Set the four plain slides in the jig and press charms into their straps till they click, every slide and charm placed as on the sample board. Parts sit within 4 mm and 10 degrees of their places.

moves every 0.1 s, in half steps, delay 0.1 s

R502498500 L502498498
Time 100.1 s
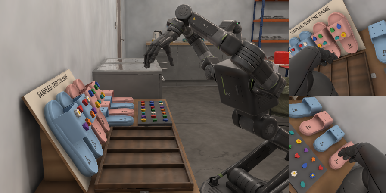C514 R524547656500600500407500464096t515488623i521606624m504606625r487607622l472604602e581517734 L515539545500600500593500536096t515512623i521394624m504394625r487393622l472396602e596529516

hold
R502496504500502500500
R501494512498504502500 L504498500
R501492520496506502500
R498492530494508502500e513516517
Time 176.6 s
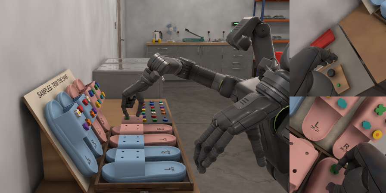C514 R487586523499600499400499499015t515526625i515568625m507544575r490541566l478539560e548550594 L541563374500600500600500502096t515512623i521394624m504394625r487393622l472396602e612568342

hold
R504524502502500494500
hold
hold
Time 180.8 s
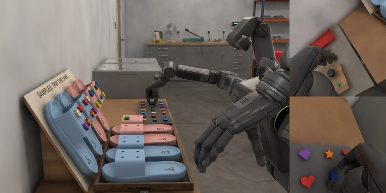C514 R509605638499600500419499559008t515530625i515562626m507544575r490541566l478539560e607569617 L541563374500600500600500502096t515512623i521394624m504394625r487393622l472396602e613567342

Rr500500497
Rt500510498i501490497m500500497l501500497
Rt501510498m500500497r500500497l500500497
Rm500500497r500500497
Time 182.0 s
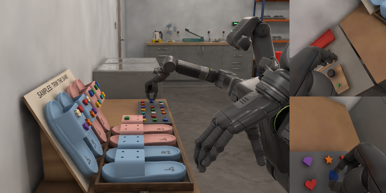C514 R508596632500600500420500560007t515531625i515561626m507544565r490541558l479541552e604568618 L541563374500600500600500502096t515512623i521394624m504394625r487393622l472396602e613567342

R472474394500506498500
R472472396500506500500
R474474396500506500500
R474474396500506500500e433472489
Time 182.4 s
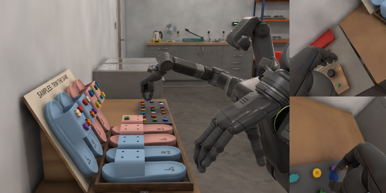C514 R502591610500600500423500564006t515531625i515561626m507544565r490542557l479541552e594565617 L541563374500600500600500502096t515512623i521394624m504394625r487393622l472396602e613567342

R472474394500506500500e425464482 Le500502500
R472474394498508500500
R474478394498508498500
R474480396500506500500
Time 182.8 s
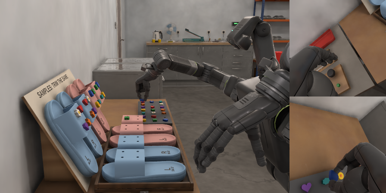C514 R496586588500600500426500567006t515531625i515561626m507544565r490542557l479541552e579559613 L541563374500600500600500502096t515512623i521394624m504394625r487393622l472396602e613567342

R474482396500506500500e415468456
R474484396500506500500e417466450
R472486394500506500500e418466442
R472490394500506500500e421466434
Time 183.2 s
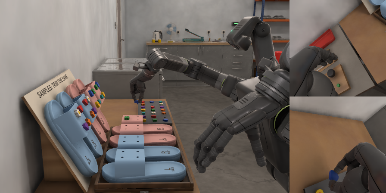C514 R490582566500600500430500571006t515531625i515561626m507544565r490542557l479541552e561552604 L541563374500600500600500502096t515512623i521394624m504394625r487393622l472396602e613568342

R474492394498506500500e429454429
R475496398498506500500e445440424
R479496410500506500500e457436425
R483496433e468454438
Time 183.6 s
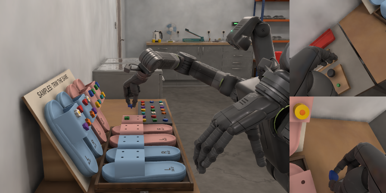C514 R484581543500600500433500574006t515531625i515561626m507544565r490542557l479541552e547542589 L541563374500600500600500502096t515512623i521394624m504394625r487393622l472396602e613567342

R489498455500502500500
R495498480
hold
R502498502498500502500t502509498r499501500
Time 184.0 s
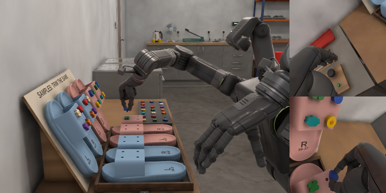C514 R481581532500600501435500576006t515531625i515561626m507544565r490542557l479541552e542536580 L540563373500600500600500502096t515512623i521394624m504394625r487393622l472396602e612568342

hold
hold
R504508502500504500500
R504516504500506500500
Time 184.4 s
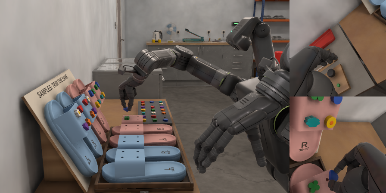C514 R481581532500600500435500576007t516531625i515561626m507544565r490542557l479541552e542536580 L541563374500600500600500502096t515512623i521394624m504394625r487393622l472396602e613568342

R504520504500506500500
R502518504500506500500
R502518502
R502514502
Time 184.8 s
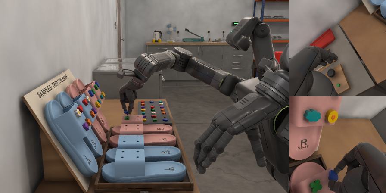C514 R482585532500600500438500579007t516531625i515561626m507544565r490542557l479541552e541538580 L541563374500600500600500502096t515512623i521394624m504394625r487393622l472396602e613568342

R502508502
hold
hold
hold
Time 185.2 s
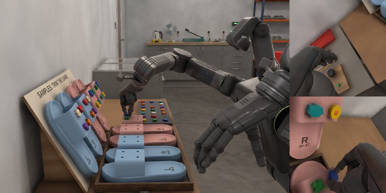C514 R482587532500600500438500579007t516531625i515561626m507544565r490542557l479541552e540539580 L541563374500600500600500502096t515512623i521394624m504394625r487393622l472396602e613568342

Rt501505499i501495499
Rt500501500i500499500
Rt500499500i500501500
Rt500498500i500502500
Rt500498500
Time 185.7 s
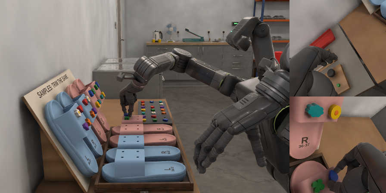C514 R482587532500600500438500579009t516530625i515562626m507544565r490542557l479541552e540539580 L541563374500600500600500502096t515512623i521394624m504394625r487393622l472396602e613568342

Rt500497500i499503500
Rt500495499i500506499m500499503r500499502l500499502
Rt500497499m500498504r500498504l500499504
Rm499499507r501497504l500499503
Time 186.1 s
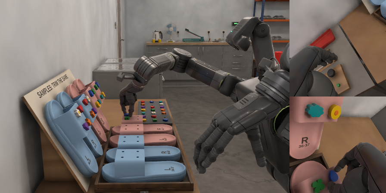C514 R482587532500600500438500579014t516526625i515566626m507544566r490542558l478541553e540539580 L541563374500600500600500502096t515512623i521394624m504394625r487393622l472396602e613568342

Ri500501500r500499505l501498503
Rm500500503r500500504l501498503
Rt499500500m500500502
Rm500500502r500500502l500500502
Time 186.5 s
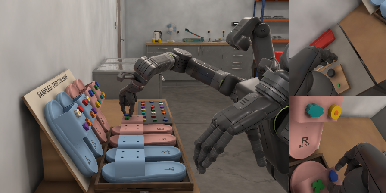C514 R482587532500600500438500579016t516525624i515569625m506543572r490540564l479538557e540539580 L541563374500600500600500502096t515512623i521394624m504394625r487393622l472396602e613568342

Rr500500502
Rm500501502l500501501
R502496502m500501501
R502490502
R504484500
R506480496e504482494
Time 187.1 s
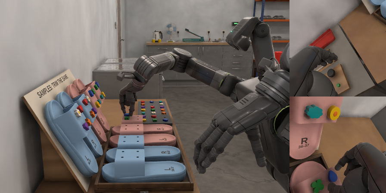C514 R482586532500600500439500579016t515525624i515569625m506543574r490540566l479539559e540539580 L541563374500600500600500502096t515512623i521394624m504394625r487393622l472396602e613568342

R511482489e505470486
R518490479e503472484
R518500479
R511508487
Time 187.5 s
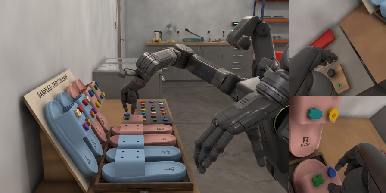C514 R484584529500600500438500579016t515525624i515569625m506543574r490540566l479539559e541534578 L541563373500600500600500502096t515512623i521394624m504394625r487393622l472396602e613567342

R504516496
R504528500
R504528502
R504526502
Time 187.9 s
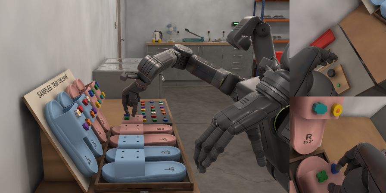C514 R485586528498600500439499579016t515525624i515569625m506543574r490540566l479539559e540534577 L541563374500600500600500502096t515512623i521394624m504394625r487393622l472396602e613567342

hold
hold
Ri499500501
R504516502
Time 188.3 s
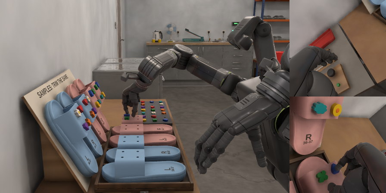C514 R485586528497600501439497579016t515525624i515568625m506543574r490540566l479539559e540535577 L541563373500600500600500502096t515512623i521394624m504394625r487393622l472396602e613567342

R504500502
R505482510
R510460525498498496500e529468516
R520452552498494498500e548464536
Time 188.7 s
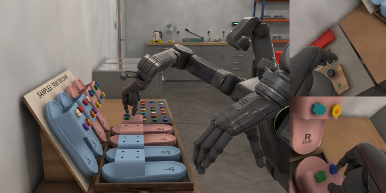C514 R485584529500600500438500579016t515525624i515569626m506543574r490540566l479539559e541535577 L540563374500600500600500502096t515512623i521394624m504394625r487393622l472396602e612568342

R530468580498488500500e563490569
R533490603500484500500e572520589
R532500609500482500500e576534588
R532500605500482500500e578544582
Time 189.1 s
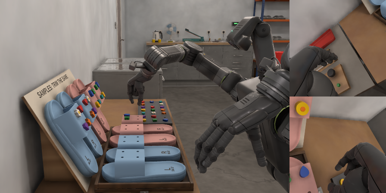C514 R491579546500600500431500573016t515525624i515569626m506543574r490540566l479539559e553532590 L541563374500600500600500502096t515512623i521394624m504394625r487393622l472396602e613568342

R533498603500482500500e577556574
R534498605500484500500e581562568
R534500607500486500500e584556556
R532498605500486500500
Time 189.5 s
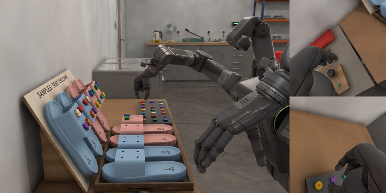C514 R497579569500600499423500563016t515525624i515569626m506543574r490540566l479539559e570543607 L541563374500600500600500502096t515512623i521394624m504394625r487393622l472396602e613568342

R533498603500484500500
R533500603500484500500
R534500607502484500500
R535500603502484500500
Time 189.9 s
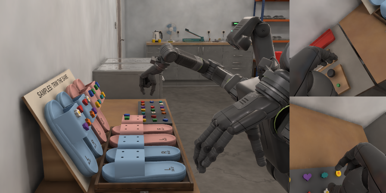C514 R504579591500600499416500554016t515525624i515569626m506543574r490540566l479539559e587556615 L541563374500600500600500502096t515512623i521394624m504394625r487393622l472396602e613568342

R533500603500484500500
R532504605500484500500
R532508605502482500500
R533514601502482500500
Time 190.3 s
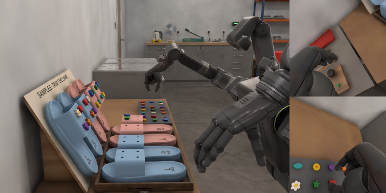C514 R510580613500600499410500544016t515525624i515569626m506543574r490540566l479539559e599567617 L541563374500600500600500502096t515512623i521394624m504394625r487393622l472396602e613568342

R533520601500484500500
R533530599500486500500
R531540597502486500500
R527550590502486500500
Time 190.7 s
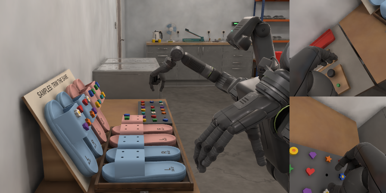C514 R517585634500600499406501533016t515525624i515569626m506543574r490540566l479539559e607573617 L541563374500600500600500502096t515512623i521394624m504394625r487393622l472396602e613568342

R526556582502484500500
R523558568502486500500
R517556547500492502500e512514497
R508552525500496502500e506516498
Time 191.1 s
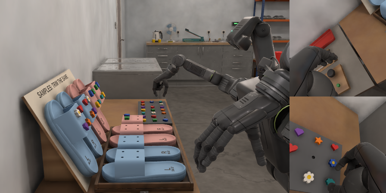C514 R522597651501600500403501523016t515525624i515569626m506543574r490540566l479539559e611575617 L541563374500600500600500502096t515512623i521394624m504394625r487393622l472396602e613568342

R503542508
R502530500
hold
hold
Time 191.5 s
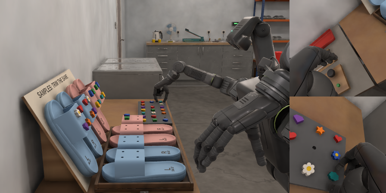C514 R522605653499600500402499522016t515525624i514568626m506543574r490540566l479539559e613578616 L541563374500600500600500502096t515512623i521394624m504394625r487393622l472396602e613568342

R500502498500500498500
Ri501500499
Rt500505500i501494500
Rt500510500i501492500
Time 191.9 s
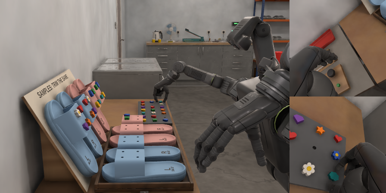C514 R522605653500600500402500522016t515525624i515569625m506543574r490540566l479539559e613578616 L541563374500600500600500502096t515512623i521394624m504394625r487393622l472396602e613567342

Rt500504500i500495500
Rt501505499i501492498m500500499r500500498l500500499
Rt501506498i502489497m500500497r500500497l501500497
Rr500500497
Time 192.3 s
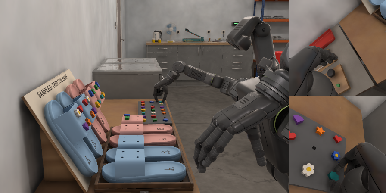C514 R522605653500600500402500522006t515532624i515563625m506543574r490540565l478539559e613578616 L541563374500600500600500502096t515512623i521394624m504394625r487393622l472396602e613568342

Ri501494499m500500497r500500497
Rm500500497r500500497l500500498
Rm500500497r500500497l500500498
Rm500500497r500500497l500501498
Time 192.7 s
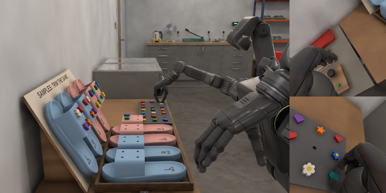C514 R522605653500600500402500522004t515533624i516561625m506544570r490540562l479539555e613578616 L541563374500600500600500502096t515512623i521394624m504394625r487393622l472396602e613568342

Rt500506499m500500497r500501497l501501498
hold
Rm500500497l500501499
R500494498
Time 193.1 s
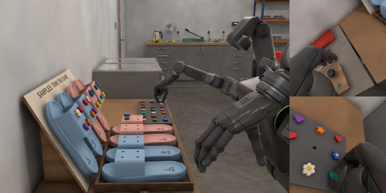C514 R522605653500600500402500522004t515533624i516561625m507544566r490541559l479540553e613578616 L541563374500600500600500502096t515512623i521394624m504394625r487393622l472396602e613568342

R500484498m500501498r499501499l500501499
R498468494t501504499
R497454484t501502499i500497499m500500501r500501500l500500501
R491452457500498500500m500500502r500500501
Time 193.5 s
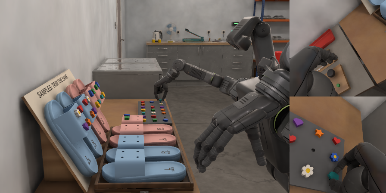C514 R522601652500600500402500522005t515533624i516561625m507545564r490541558l479541552e612577616 L541563374500600500600500502096t515512623i521394624m504394625r487393622l472396602e613568342

R483460425500496500500t501503499m500499503r500500502
R477468402500494500500l501499501
R476472396500494500500e490498501
R476472392500494500500e486498501
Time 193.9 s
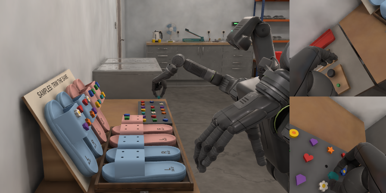C514 R518594636500600500402500519005t516533624i515561625m507543567r490541560l479540554e612576617 L541563374500600500600500502096t515512623i521394624m504394625r487393622l472396602e613567342

R478472394500494500500t500505499i500496499
R476472394498494500500i501495499r500500499
R476474394498494500500t500506499m500501499r500501499l500501499
R476472394500494500500i501494499m500501498r500501498
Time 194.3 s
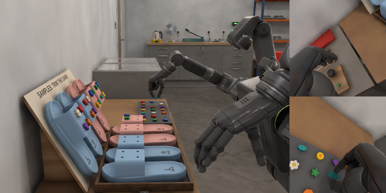C514 R513588614500600500401500515004t515533624i516561625m507543567r490541560l479540554e608574617 L541563374500600500600500502096t515512623i521394624m504394625r487393622l472396602e613567342

R476472392500494500500i501494498l500501499
R476474392498494500500t501506498i501493498l500500499
R478476396498494500500t501507498m500500499r500500499
R478480394498494500500t501506499i501495499
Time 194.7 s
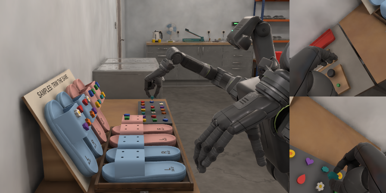C514 R508583591500600500401500511004t515533624i516561625m507544565r490542558l478541553e600567618 L541563374500600500600500502096t515512623i521394624m504394625r487393622l472396602e613567342

R476482394500494500500t500505499i500495499
R476486392500494500500t500504499i500496499m500500501r500500501l501500501e435450483
R476488394500494500500m500500502e433446479
R476490392m500500503r500500502l501499502e432446475
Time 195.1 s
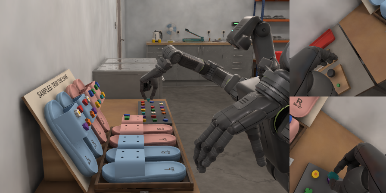C514 R503580568500600500400500507004t515533624i515561625m507544565r490542558l478541553e587557615 L541563374500600500600500502096t515512623i521394624m504394625r487393622l472396602e613567342

R476496392498494500500t501504499e428448467
R476498392498494500500
R478502396500494502500
R478504396500494502500
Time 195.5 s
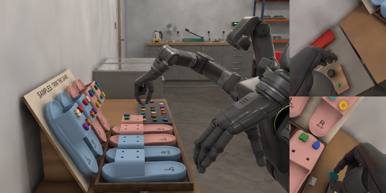C514 R498579545501600500400501503005t515533624i515561625m507544567r490542560l479540554e572546608 L541563374500600500600500502096t515512623i521394624m504394625r487393622l472396602e613567342

R479504400500494500500e432462447
R484504419498496500500e446468450
R488502443
R494500468498498502500
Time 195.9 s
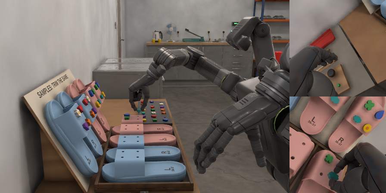C514 R493581526501600500400501500005t516533624i515561625m507544567r490542560l479540554e557538597 L541563373500600500600500502096t515512623i521394624m504394625r487393622l472396602e613568342

R499498488
hold
hold
hold
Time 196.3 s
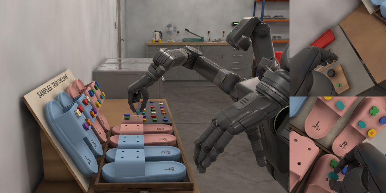C514 R493581523500600500400500499005t516533624i515561625m507544567r490542560l479540554e555537594 L541563374500600500600500502096t515512623i521394624m504394625r487393622l472396602e613568342

R502508504
R502518504500498500500
R502522504
R504518504
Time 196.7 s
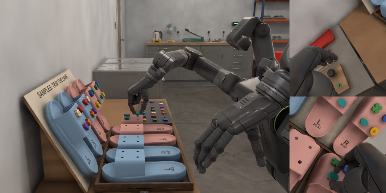C514 R493584523500600500400500498005t516533624i515561625m507544567r490542560l479540554e555538595 L541563374500600500600500502096t515512623i521394624m504394625r487393622l472396602e613568342

R504516502
R502514502
R502508502
R502502502
